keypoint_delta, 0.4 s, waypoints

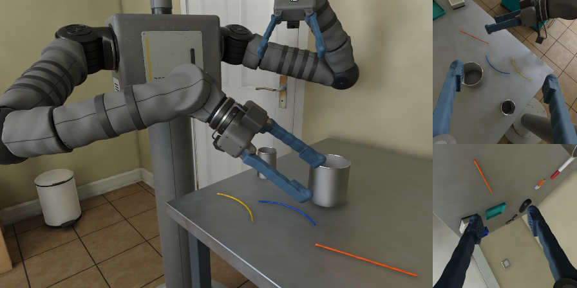R 152 219 458, 79 58 -21, 49 -39 78, 70. L 175 18 717, -19 73 -66, -97 -1 26, 124. Camera 1215, -1 32 95, 100 3 0

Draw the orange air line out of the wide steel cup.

R500499500500499501500499501 L500500500
